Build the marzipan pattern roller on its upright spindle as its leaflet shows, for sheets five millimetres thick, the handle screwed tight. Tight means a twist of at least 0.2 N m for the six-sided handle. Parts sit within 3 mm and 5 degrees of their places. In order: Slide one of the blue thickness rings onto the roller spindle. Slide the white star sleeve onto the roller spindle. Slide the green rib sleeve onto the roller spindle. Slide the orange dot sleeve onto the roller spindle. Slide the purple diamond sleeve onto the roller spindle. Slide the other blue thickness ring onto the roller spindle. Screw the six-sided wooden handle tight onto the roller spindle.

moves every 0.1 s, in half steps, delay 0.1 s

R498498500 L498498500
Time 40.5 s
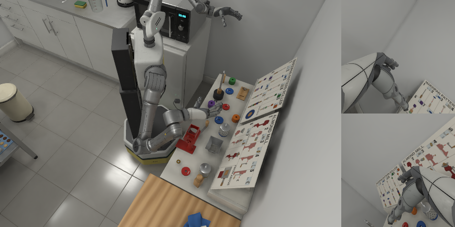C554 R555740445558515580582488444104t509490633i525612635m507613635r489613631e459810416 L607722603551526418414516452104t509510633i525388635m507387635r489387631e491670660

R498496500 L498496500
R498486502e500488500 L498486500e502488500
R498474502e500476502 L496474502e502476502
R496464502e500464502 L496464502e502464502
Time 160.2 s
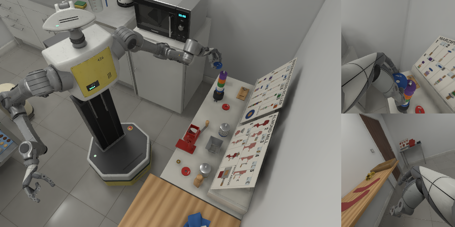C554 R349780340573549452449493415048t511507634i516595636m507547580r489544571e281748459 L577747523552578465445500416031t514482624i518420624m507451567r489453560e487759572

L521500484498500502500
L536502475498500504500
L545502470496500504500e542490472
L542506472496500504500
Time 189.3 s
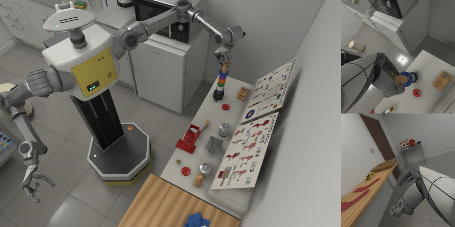C554 R349780340573549452449493415048t511507634i516595636m507547580r489544571e281748459 L586741517529591470564458436017t515473634i516428636m507452568r489454560e522685571

L496498498500474500500t500502500i500498500
L496500496500452500500t499507500i500492500m500501504r500501503
L493498495500430500500t498508500i500491500m500501507r500502506
L493498493500406500500t499506500i500494500m500502508r500502508
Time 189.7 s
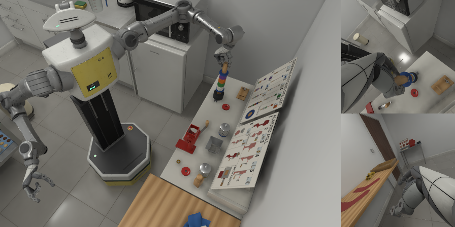C554 R349780340573549452449493415048t511507634i516595636m507547580r489544571e281748459 L586741517535591476575458449021t514476634i516424636m507452569r489454561e522686570

L495496490500392498500t500502500m499500507r500501506
L497498488500384500500m499500505r500501505
L497498490500384500500t500499500
L501498492500382500500
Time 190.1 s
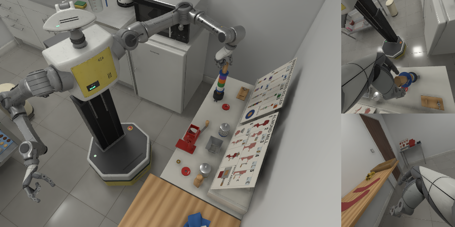C554 R349780340573549452449493415048t511507634i516595636m507547580r489544571e281748459 L585741516542591507589458514029t513481634i516418636m506453579r489456569e524688569

L503496492498382500500
L503496494498382498500e495484509
L506496495500384498500
L506496497500384498500
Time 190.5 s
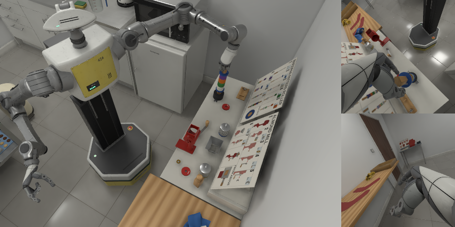C554 R349780340573549452449493415048t511507634i516595636m507547580r489544571e281748459 L586741516522591537548458577028t514480634i516418636m506454579r489457571e523687569

L508498499500382498500
L508498503498384498500
L507498505498384498500
L505496508500382498500
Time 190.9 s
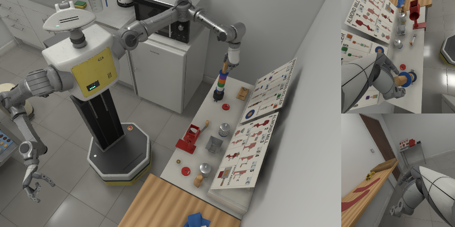C554 R349780340573549452449493415048t511507634i516595636m507547580r489544571e281748459 L586741516487590541473457586028t514480634i516418636m506454579r489457571e521683572

L505496508502382498500
L503496508502384498500
L501498510500384498500
L499498510500384498500
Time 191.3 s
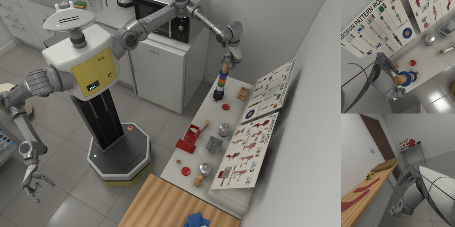C554 R349780340573549452449493415048t511507634i516595636m507547580r489544571e281748459 L587741516460590517417457536028t514480634i516418636m506454579r489457571e519678574

L497498510502382498500
L495498510502382500500
L495498509500384500500
L493498507500384500500
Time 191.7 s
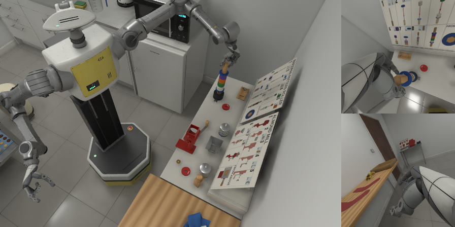C554 R349780340573549452449493415048t511507634i516595636m507547580r489544571e281748459 L587741517462590482419457461028t514480634i516418636m506454579r489457571e517675575

L488498505502386500500
L488498503502402500500
L490496503502426500500e507504491
L494496501500460502500
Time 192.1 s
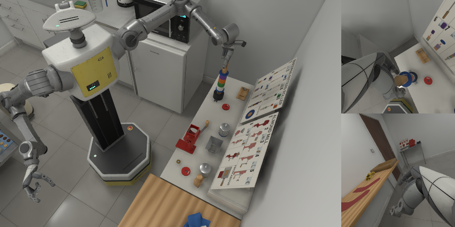C554 R349780340573549452449493415048t511507634i516595636m507547580r489544571e281748459 L586741517487591460471458414028t514480634i516418636m506454579r489457571e518676574

L496496498500486502500
hold
hold
Lt500499500i500502500
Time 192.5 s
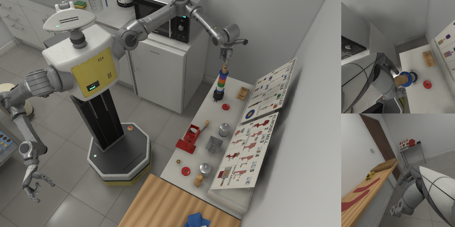C554 R349780340573549452449493415048t511507634i516595636m507547580r489544571e281748459 L586741517494591458488458410028t514480634i516418636m506454579r489457571e519677573

Lt501496501i500506500
hold
Lt501496500i500506500
Lt501495500i500506500
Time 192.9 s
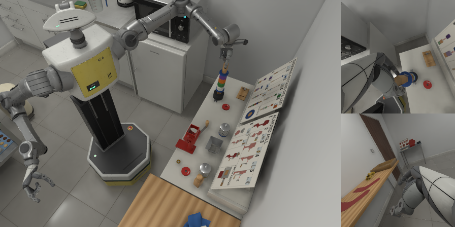C554 R349780340573549452449493415048t511507634i516595636m507547580r489544571e281748459 L586741517494591458488458410022t514477635i516423636m506454579r489457571e519677573

Lt501495500i500506500
Lt501496500i500506500
Lt500499500
Lt501492498i501509498
L498498500500504500500t501483496i502516495m500500497r500500497
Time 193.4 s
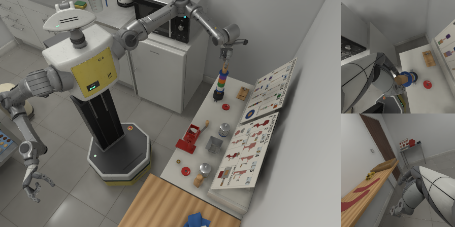C554 R349780340573549452449493415048t511507634i516595636m507547580r489544571e281748459 L586741517494591458488458410016t515473635i516428636m506454579r489457571e519677573

L500498500500522500500t502477493i503521492
L502498500500546500500t502478494m500500496r500500497
L504498496498578498500t502478494i504522493m500500497r500500497
L505498493498604498500t502478494m500500497r500500497
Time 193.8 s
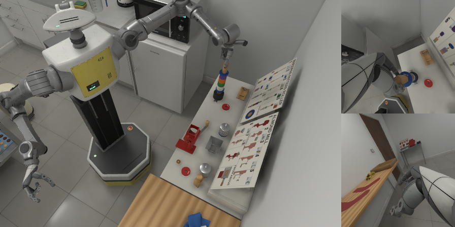C554 R349780340573549452449493415048t511507634i516595636m507547580r489544571e281748459 L586741517487591461473458413013t515471634i516430635m507453576r489457568e519677574

L503498494498618500500t501478494m500500497r500500497
L503498490498622500500t502479493m500500497r500499497
L501498488498622500500t501479493m500500497r500499497
L499498488498622500500t501479493m500500497
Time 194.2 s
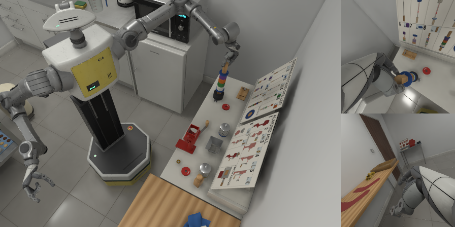C554 R349780340573549452449493415048t511507634i516595636m507547580r489544571e281748459 L587741517462591483419458460013t515470634i518429636m507453572r489457564e518675575

L495498488498622500500t501479494m500499497r500499498
L493498489498622502500t501479494
L489498489498622502500t502479494m500499499r500499499
L489498491498620502500t502479494m500499499r500498499
